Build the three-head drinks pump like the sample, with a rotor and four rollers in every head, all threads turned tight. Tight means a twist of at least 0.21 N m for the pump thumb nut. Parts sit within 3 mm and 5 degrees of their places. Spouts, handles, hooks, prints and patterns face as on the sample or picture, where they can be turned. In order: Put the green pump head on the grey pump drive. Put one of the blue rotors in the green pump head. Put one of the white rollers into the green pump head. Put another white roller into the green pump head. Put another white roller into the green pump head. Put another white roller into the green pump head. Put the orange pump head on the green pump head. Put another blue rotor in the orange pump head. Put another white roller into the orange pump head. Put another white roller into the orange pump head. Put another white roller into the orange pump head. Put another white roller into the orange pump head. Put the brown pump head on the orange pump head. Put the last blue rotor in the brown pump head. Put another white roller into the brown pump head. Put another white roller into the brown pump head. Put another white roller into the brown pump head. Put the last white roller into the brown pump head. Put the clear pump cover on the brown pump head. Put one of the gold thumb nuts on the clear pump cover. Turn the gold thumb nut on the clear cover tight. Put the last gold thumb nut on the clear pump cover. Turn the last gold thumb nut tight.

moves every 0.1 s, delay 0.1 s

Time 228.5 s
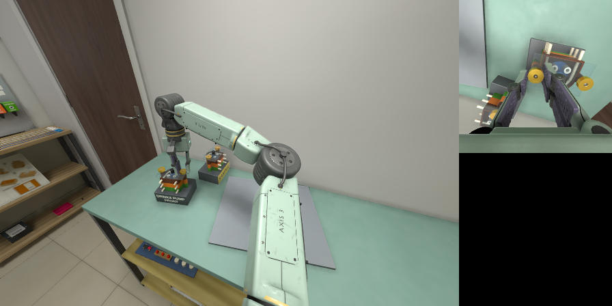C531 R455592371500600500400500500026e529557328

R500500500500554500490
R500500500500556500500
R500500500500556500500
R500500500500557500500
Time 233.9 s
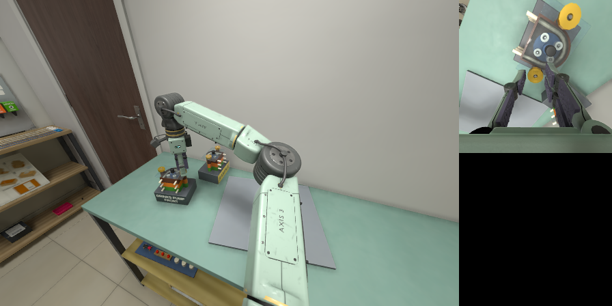C531 R455592371500600500459500591034e530556327

R500500500500445500500
R500500500500443500500e502497498
R500500500500443500500
R500500500501444500500
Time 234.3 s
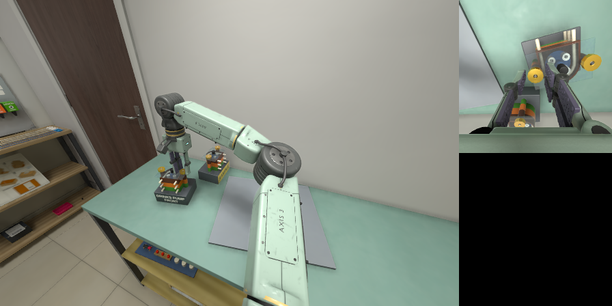C531 R455592371500600500404500529034e530556327

R500501500500443500500
R500500500500445500500e499501501
R500500500500446500484e500494498
R500500500500462500500
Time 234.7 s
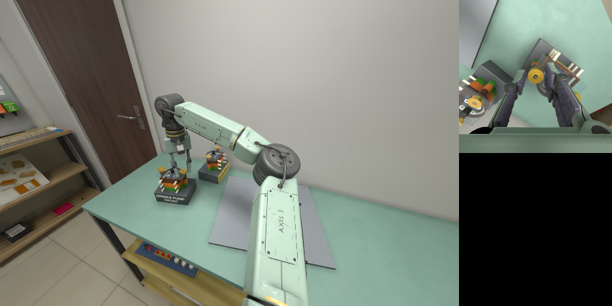C531 R455592371500600500413500450034e529557328

R500501500500485500500
hold
R500500500500501500500
R500500500500519500500
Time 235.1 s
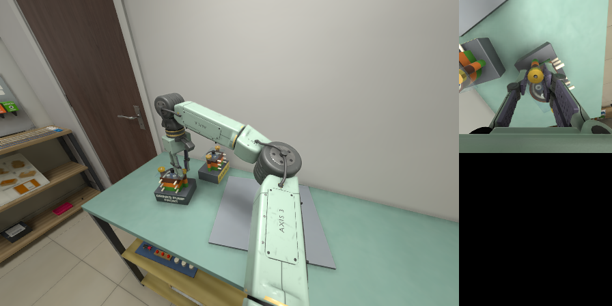C531 R455592371500600500436500424026e530556327

R500500500500541500500
R500500500500553500500
R500500500500556500500
R500500500500557500500
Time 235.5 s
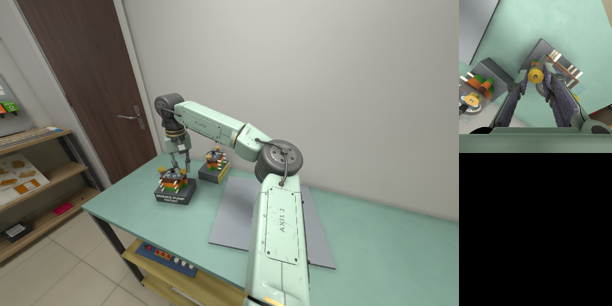C531 R455592371500600500407500463026e530554326

R500500500500557500500
R500500500500557500500
R500500500500556500500e500485494
R500500500500556500500
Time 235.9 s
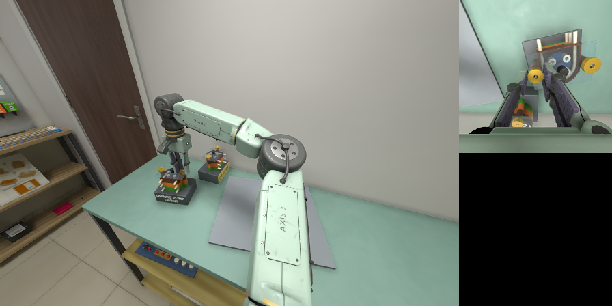C531 R455592371500600500411500545026e530550325

R500500500500556500500e500495498
R500500500500556500500e500501500
R500500500500557500500
R501500500500557500500e501501500
